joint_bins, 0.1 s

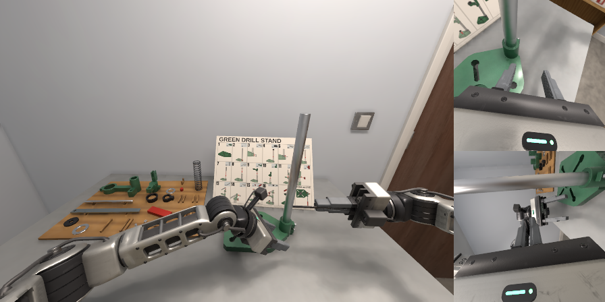R joints 67 85 -80 97 -5 62 -21, 422 -271 184, 24 96 -11, 14 -15 -98, 4. L joints 63 10 -76 92 -115 47 -2, 436 -177 68, 17 -77 -62, -98 -21 0, 54. Torso joints 357. Base. Head -5 21. Camera 133 -8 450, 93 -8 -36, -8 -100 0

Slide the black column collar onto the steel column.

130 129 131 134 127 122 119 1 128 128 128 128 128 128 128 124 128 128 128 128 128 128
